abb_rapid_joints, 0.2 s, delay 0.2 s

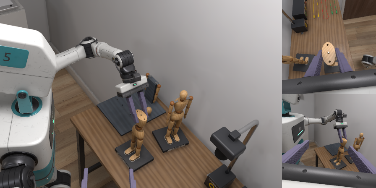R joints 19 68 22 105 -31 90 -43, 335 -264 444, 6 98 -21, 100 -6 -3, 128. L joints 85 41 -60 107 -89 82 4, 496 69 297, 28 -50 -82, -88 -48 0, 40. Torso joints 322. Base. Camera 270 -758 1346, 17 67 -73, 99 -13 11
T_ROB_R: MoveAbsJ [19.0,68.4,21.9,105.4,-30.9,89.6,-42.5], vmax, fine, tool0;
T_ROB_R: g_MoveTo 128.0;
T_ROB_L: MoveAbsJ [84.7,41.3,-60.0,106.7,-88.6,81.7,3.6], vmax, fine, tool0;
T_ROB_L: g_MoveTo 40.0;
Set_torso [322.2];
Set_base [0.0,0.0,0.0];

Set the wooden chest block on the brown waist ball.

T_ROB_L: MoveAbsJ [83.4,41.6,-60.5,107.3,-89.6,80.6,3.2], vmax, fine, tool0;
T_ROB_L: g_MoveTo 34.2;
